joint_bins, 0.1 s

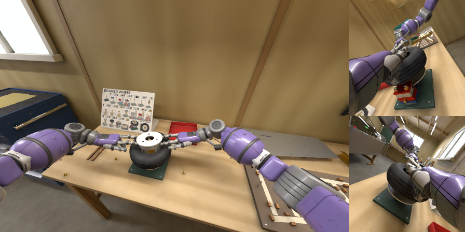R joints 66 28 -54 68 113 -64 -71, 505 -13 945, -7 44 -90, 7 90 43, 0, tips 55 104 74, 26 140 101, 5 40 64, -20 143 100. L joints 73 50 -69 56 141 -77 -96, 494 246 944, -3 -44 -90, -14 89 -43, 0, tips 55 -104 74, 24 -145 94, 6 -40 64, -19 -144 98. Torso joints 499. Base. Head 0 34. Camera 135 0 1411, 83 0 -57, 0 -100 0

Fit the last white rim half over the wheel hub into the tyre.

128 127 128 126 128 127 126 0 128 128 128 128 128 128 128 128 128 128 128 128 128 128 128 128 128 128 128 0 128 128 128 130 129 130 128 128 128 128 128 128 128 128 128 128 128 128
